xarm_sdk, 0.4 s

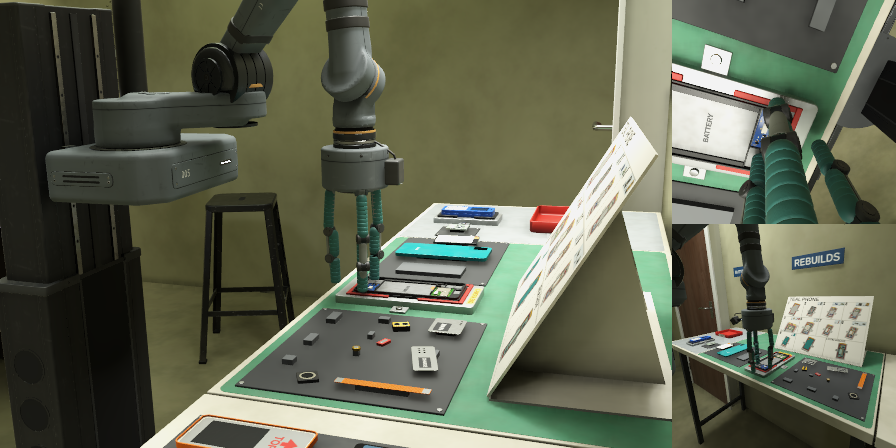R 425 13 31, 0 0 -100, -49 -87 0, 55. Base. Camera 781 -1026 358, -34 91 -22, 94 34 -3
arm.set_servo_cartesian([425.4, 13.1, 30.7, 179.9, 0.0, -29.4])
arm.set_gripper_position(363)
base.move(0.0, 0.0, 0.0)

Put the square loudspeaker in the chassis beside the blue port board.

arm.set_servo_cartesian([425.2, 11.7, 42.7, 179.9, 0.0, -29.5])
arm.set_gripper_position(237)
